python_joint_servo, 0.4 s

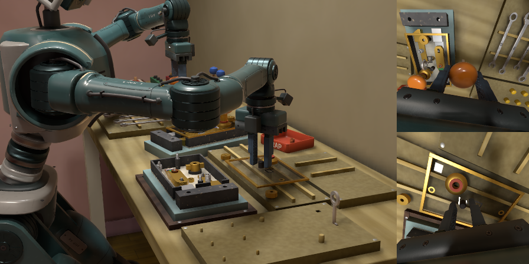R joints 87 36 -86 94 -93 92 12, 488 -151 31, 0 -1 -100, 72 -70 0, 27. L joints 108 62 -87 126 -71 101 -102, 340 232 148, 0 0 -100, -20 98 0, 51. Torso joints 328. Base. Camera 201 -1373 460, 11 96 -27, 99 -13 -3
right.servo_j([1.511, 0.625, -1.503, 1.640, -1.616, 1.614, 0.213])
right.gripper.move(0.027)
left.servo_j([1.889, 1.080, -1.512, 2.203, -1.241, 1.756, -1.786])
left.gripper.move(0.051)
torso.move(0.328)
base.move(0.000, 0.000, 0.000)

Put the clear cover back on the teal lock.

right.servo_j([1.502, 0.625, -1.507, 1.640, -1.624, 1.604, 0.212])
left.servo_j([1.890, 1.079, -1.512, 2.203, -1.240, 1.757, -1.786])
left.gripper.move(0.041)
